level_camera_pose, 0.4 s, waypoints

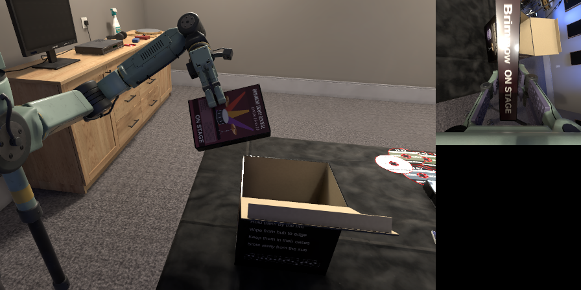R 7 259 682, 32 62 -72, -20 -69 -69, 30. Camera 531, 2 49 87, 100 -3 0
R502565420532562428480431431030

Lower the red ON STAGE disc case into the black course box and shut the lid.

R515548398519585451460461417000
